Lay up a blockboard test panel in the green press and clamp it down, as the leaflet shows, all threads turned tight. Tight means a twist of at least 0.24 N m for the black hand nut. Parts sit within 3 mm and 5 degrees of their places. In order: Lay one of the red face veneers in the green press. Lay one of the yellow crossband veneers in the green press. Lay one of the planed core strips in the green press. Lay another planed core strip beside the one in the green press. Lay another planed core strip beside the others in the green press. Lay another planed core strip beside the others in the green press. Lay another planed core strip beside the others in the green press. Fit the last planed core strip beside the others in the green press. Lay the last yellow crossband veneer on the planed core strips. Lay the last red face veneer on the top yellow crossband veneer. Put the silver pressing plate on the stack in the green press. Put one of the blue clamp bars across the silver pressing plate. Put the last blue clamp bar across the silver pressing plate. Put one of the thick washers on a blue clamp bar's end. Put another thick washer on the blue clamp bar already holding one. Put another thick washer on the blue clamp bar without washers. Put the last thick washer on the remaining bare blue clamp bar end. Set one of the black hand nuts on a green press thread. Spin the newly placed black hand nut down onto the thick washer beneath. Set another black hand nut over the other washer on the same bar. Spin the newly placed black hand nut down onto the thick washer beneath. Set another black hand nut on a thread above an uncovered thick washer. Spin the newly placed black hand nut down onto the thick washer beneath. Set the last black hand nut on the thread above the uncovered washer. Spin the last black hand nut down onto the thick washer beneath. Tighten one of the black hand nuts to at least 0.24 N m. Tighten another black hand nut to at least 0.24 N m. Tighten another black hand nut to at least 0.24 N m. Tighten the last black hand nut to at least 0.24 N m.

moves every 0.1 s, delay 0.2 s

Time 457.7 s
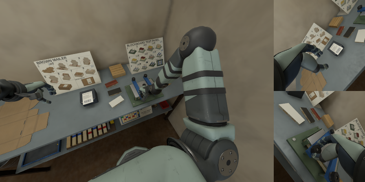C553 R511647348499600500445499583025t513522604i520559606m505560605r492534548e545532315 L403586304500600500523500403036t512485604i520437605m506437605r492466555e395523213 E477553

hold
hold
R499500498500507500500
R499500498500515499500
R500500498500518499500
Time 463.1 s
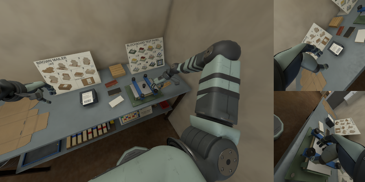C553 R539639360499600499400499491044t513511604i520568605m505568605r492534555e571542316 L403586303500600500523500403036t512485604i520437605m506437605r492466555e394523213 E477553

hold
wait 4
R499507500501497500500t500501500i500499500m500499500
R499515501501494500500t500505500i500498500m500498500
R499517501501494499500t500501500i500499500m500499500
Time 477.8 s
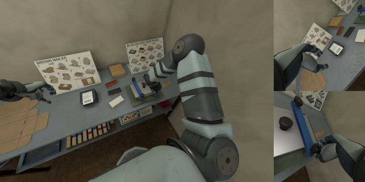C553 R539647359500600499564501577024t512521604i520559605m505557605r491536546e542538318 L403586303500600500523500403036t512485604i520437605m506437605r492466555e395523213 E477553

R501498500500518500500t505521494i498488497m500493498
R501498500500517500500t505522493i498487497
R501498499500517500500t505525491i498486496m500492497
R501498499500518500500t506528489i498484495m500490496
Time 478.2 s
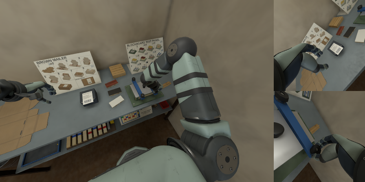C553 R539647359500600500582501557024t512521604i520559605m505557605r491536546e538540319 L403586303500600500523500403036t512485604i520437605m506437605r492466555e395523213 E477553

R501498500500518500500t506529488i498483494m500489495
R501498500500517500500
R501498500500517500500t506529488
R501498500500518500500m500490496
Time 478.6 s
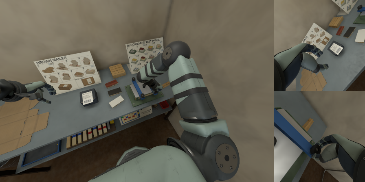C553 R539647359500600499594500533024t512521604i520558605m505556605r491536546e535544320 L403586303500600500523500403036t512485604i520437605m506437605r492466555e395523213 E477553

R501498500500517500500
R501498500501517500500
R501498499501517500500
R501498499500512500500
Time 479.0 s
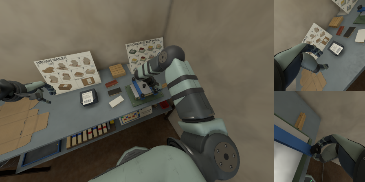C553 R539647359500600499600500507023t511521604i521558605m505556605r491536546e532548321 L403586303500600500523500403036t512485604i520437605m506437605r492466555e395523213 E477553

hold
R501498499500501500500
hold
Rt507526490i497484495m500491496
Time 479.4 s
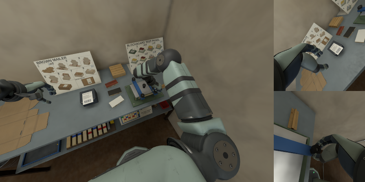C553 R539647359500600499599500489023t511522604i521558605m505556605r491536546e531551322 L403586303500600500523500403036t512485604i520437605m506437605r492466555e395523212 E477553

Rt503512497i498493499m500496499
R501497500500498500500t499500500i501500500m500500501
Rt500499500i501500500m500501500
R501498499500498501500i500501500
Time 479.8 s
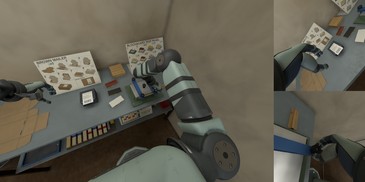C553 R539647359500600499599500489024t512521604i520559605m505557605r491536546e531551322 L403586303500600500523500403036t512485604i520437605m506437605r492466555e395523212 E477553

R501498499500497501500t501500500m500500499
Rt500499500i500502500m500501500
R501499499500499500500t500494500i500505500m500506500r500499501
Rt501491500i500507500m500510500r500499504
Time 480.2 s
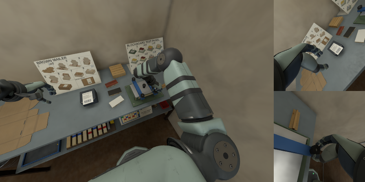C553 R539647359500600499600500493029t511519604i521561606m505559605r491536546e532550322 L403586303500600500523500403036t512485604i520437605m506437605r492466555e395523213 E477553

Rt501494500i499505500m501508500r500500505
Ri499502500m501503500r500500505
R501500499500499500500t501500500r500499504
R501501499501494500500m500499500r500499503
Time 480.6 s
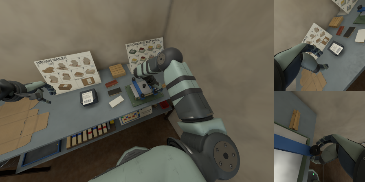C553 R539647359500600499600500494043t512511604i520567606m505568605r491535551e532550322 L403586303500600500523500403036t512485604i520437605m506437605r492466555e395523213 E477553

R500501498501487499500r500499503
R501501498500473499500
R502500499500459500500
R502500499500452500500
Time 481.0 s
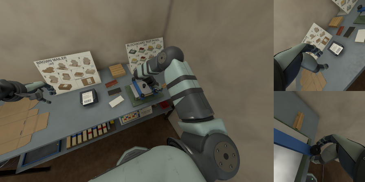C553 R539647359501600500600499509043t513512604i520567606m505567605r491534555e532548321 L403586303500600500523500403036t512485604i520437605m506437605r492466555e395523212 E477553

R502500499500450500500
R502500500500450500500
R501500500500450500500e538487496
R501500499500453500500
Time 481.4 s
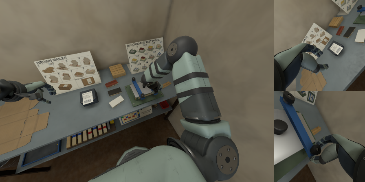C553 R539647359501600500567500574043t513512604i520567606m505567605r491534555e538539319 L403586303500600500523500403036t512485604i520437605m506437605r492466555e395523213 E477553

R501500499499456501500
R501499500500464501500
R501498500501481501500
R500499500500494500500
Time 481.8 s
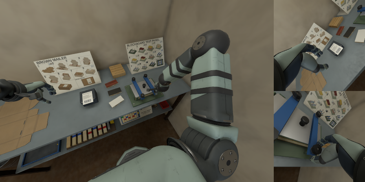C553 R539647359501600500505500600043t513512604i520567606m505567605r491534555e556534316 L403585304500600500523500403036t512485604i520437605m506437605r492466555e395523213 E477553

hold
Rt500503500i500497500m500497500
Rt500505500i500495500m500495500
Rt500505500i500495500m500495500
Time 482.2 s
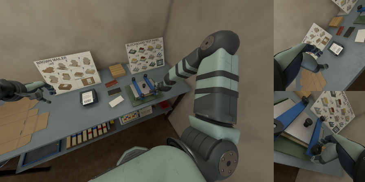C553 R539647359501600500494500600043t513512604i520567606m505567605r491534555e562534315 L403586304500600500523500403036t512485604i520437605m506437605r492466555e395523213 E477553

Rt500505500i500494500m500495500
Rt500504500i500493500m500495500
Rt500504500i500499500m500499500
Rt500504500i500500499m500501500
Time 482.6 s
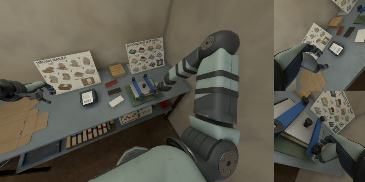C553 R539647360500600501494500600032t513517605i520561606m505561605r491534555e562534315 L403585304500600500523500403036t512485604i520437605m506437605r492466555e394523213 E477553

Rt500503499i499494499m500498499
Rt501514496i499487497m500491497r500500498
Rt502524492i498482496m499485495
Rt503528489i498481494m499484494r500500497
Rt503529489i497481494
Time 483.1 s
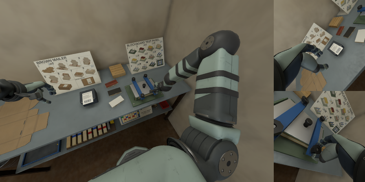C553 R539647360500600500495500600027t513520604i520560606m505560605r491534554e562534315 L403585303500600500523500403036t512485604i520437605m506437605r492466555e395523213 E477553

Rm500486495r500500498
Rr500500498
Rr500500498
R500499498500503500500
R500499498500510500500r500501498
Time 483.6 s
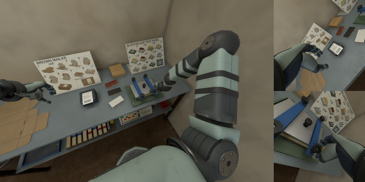C553 R539647359500600500495500600025t513521604i520559606m504558605r491534551e562534315 L403585303500600500523500403036t512485604i520437605m506437605r492466555e394523213 E477553

R500499498500515500500
R500499498500517500500
R501499498500518500500r500501498
R501499498501518500500
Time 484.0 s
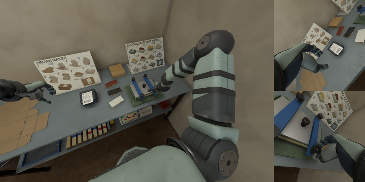C553 R539647359500600500507500600024t511521604i520559606m504558605r491535549e558534316 L403585303500600500523500403036t512485604i520437605m506437605r492466555e394523213 E477553

R501499498501518499500
R501499498500518499500
R501499499500518500500
R501499499500517500500
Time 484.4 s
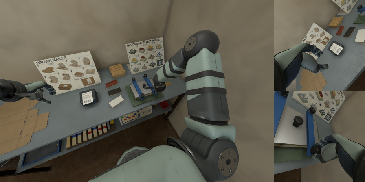C553 R539647359500600501534499594024t511522604i520559606m505558605r491536547e549535317 L403585303500600500523500403036t512485604i520437605m506437605r492466555e395523212 E477553

R501499498500517500500
R501499498500518500500
R501498499500518500500
R501498498500517500500t507528489i497481494
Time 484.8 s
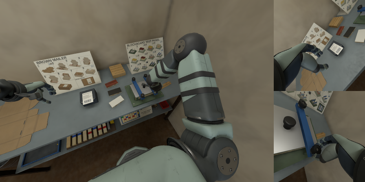C553 R539647359500600500557499582024t510522604i520559606m505558605r491536547e542537318 L403586303500600500523500403036t512485604i520437605m506437605r492466555e395523212 E477553

R501498498501517500500
R501498499501517500500
R501498499500517500500
R501498499500517500500
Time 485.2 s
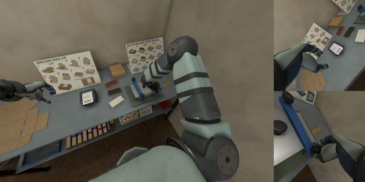C553 R539647359500600500575500566024t511521604i520558606m505557605r491536547e538540318 L403586303500600500523500403036t512485604i520437605m506437605r492466555e395523212 E477553

R500498499500517500500
R500498499500518500500
R500498499500518501500t508529488m500488495
R500498498501517501500
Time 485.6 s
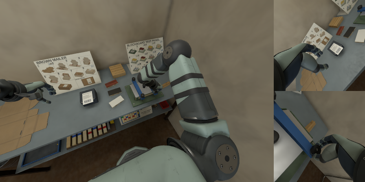C553 R539647359501600500591499542024t511521604i520558606m505557605r491536547e535543319 L403585303500600500523500403036t512485604i520437605m506437605r492466555e395523212 E477553

R500498498501517500500
R500498499500517500500
R500498499500517500500
R500498499500517500500
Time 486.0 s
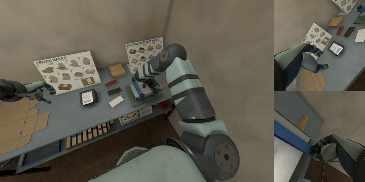C553 R539647359500600501599500516024t511521604i520558606m505557605r491536547e533546320 L403585303500600500523500403036t512485604i520437605m506437605r492466555e395523212 E477553

R500498499500515501500
R500498499500508501500
hold
hold
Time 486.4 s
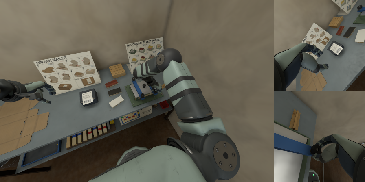C553 R539647359500600500600500491023t511521604i520558606m505557605r491536547e531551321 L403585303500600500523500403036t512485604i520437605m506437605r492466555e395523212 E477553

Rt506518495i498488497m500493498
R501498499500499500500t501503500i500498500m500499500
R501497499500498500500t500499500i500501500m500501500
R500497499500498500500
R500498499500498500500t500500499i500501499m500500499
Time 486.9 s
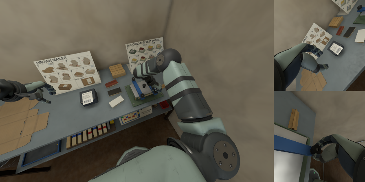C553 R539647359500600500600500491025t510521604i521559606m505557605r491536547e531551322 L403585303500600500523500403036t512485604i520437605m506437605r492466555e395523212 E477553

R501499499500498500500t500499500m500500499
Rt500496500i500503500m500503500
Rt501492500i499507500m500508500r500499503
Rt502493500m500510500r500498505
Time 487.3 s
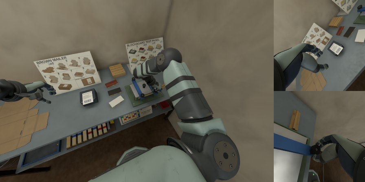C553 R539647359500600500600500494028t510519604i521561605m505559605r491536547e531550322 L403585303500600500523500403036t512485604i520437605m506437605r492466555e395523213 E477553

Rt502496500i499503500m500505500r500498506
R501500498500498500500m500501500r500499505
R501500498500492501500
R501501499500483501500
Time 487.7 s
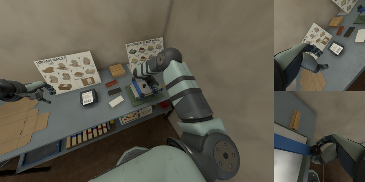C553 R539647359500600500600500494043t512512604i520567606m505568605r491534552e531550322 L403586303500600500523500403036t512485604i520437605m506437605r492466555e395523213 E477553

R502501499500468500500r500500501
R502500499500455500500
R502499499500449500500e521479495
R502499499500448500500
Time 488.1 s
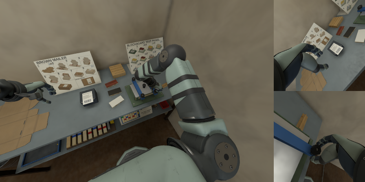C553 R539647359500600500597500523043t512512604i520567606m505567605r491534555e534545320 L403586303500600500523500403036t512485604i520437605m506437605r492466555e395523212 E477553

R502500499500449501500
R501501500500451501500
R501500500500454501500
R501499499500456501500
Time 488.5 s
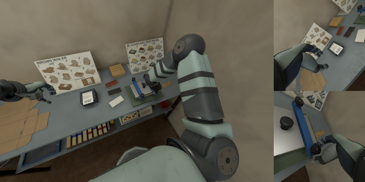C553 R539647359500600499553501585043t512512604i520567606m505567605r491534555e545537318 L403586304500600500523500403036t512485604i520437605m506437605r492466555e395523213 E477553

R500499500501465501500
R500499501501483501500
R500499500
R500499499500499500500
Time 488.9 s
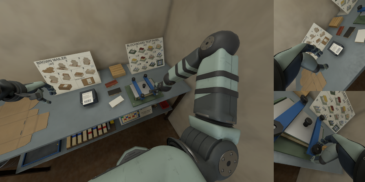C553 R539647359500600500493500600043t512512604i520567606m505567605r491534555e564534315 L403586304500600500523500403036t512485604i520437605m506437605r492466555e394523213 E477553

R500499499t500503500i500497499m500497500
Rt500505500i500495499m500495500
Ri500495500
Rt500504500i500496500m500496500
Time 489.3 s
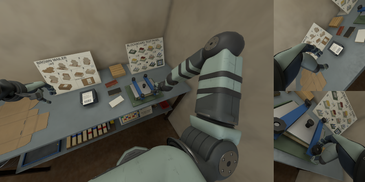C553 R539647359499600500488500599042t512512604i520566605m505566605r491534555e566535314 L403586304500600500523500403036t512485604i520437605m506437605r492466555e395523213 E477553

Rt500504500i500501500m500496500
R500500499m501500500
Rt500503500m500501500
Rt500503500m500501500
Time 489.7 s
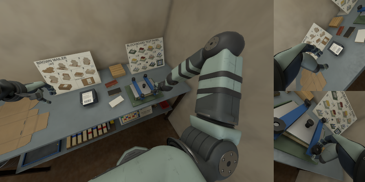C553 R539647359499600500488500599032t512517604i520562605m505562605r491534555e566535314 L403586304500600500523500403036t512485604i520437605m506437605r492466555e394523213 E477553

Rt500503500
Rt500503500
Ri500499500m500498499
Rt501514496i500493499m500492498r500500498
Rt503525491i499487498m500487496
Rt503528488i499486497m500485495r500500497
Rt503528489i498486497m499485495
Rm499485495r500500498
Rt503528488r500500498
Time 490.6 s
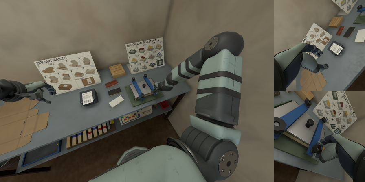C553 R539647359499600500488500599026t513523604i520561605m506561605r491534553e566535315 L403586304500600500523500403036t512485604i520437605m506437605r492466555e394523213 E477553

Rr500500498
hold
R500499499500504500500i499486496r500501498
R500499499500511500500
R500499500500516500500
R500499500500518499500t503526490i498487497m500487496r500501498
